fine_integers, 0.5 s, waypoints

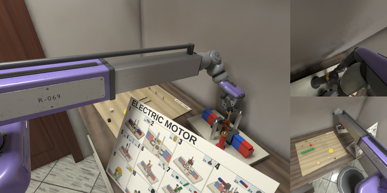R 881 -109 113, -13 -15 -98, 43 -90 9, 3, tips 22 29 122, 21 62 123, 7 32 70, -7 29 64, -17 31 56. Base. Camera 282 -422 584, 41 72 -57, 86 -51 -3
88102,-10920,11285,29358,6601,-2369,277,2189,2928,12207,2065,6201,12263,701,3211,6955,-749,2888,6427,-1676,3079,5644,0,0,0

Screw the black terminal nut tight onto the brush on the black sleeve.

88508,-10662,11271,29357,6563,-2352,305,2288,2919,12206,2063,6294,12262,698,3209,6940,-749,2888,6527,-1632,3075,5694,-4,-7,-4
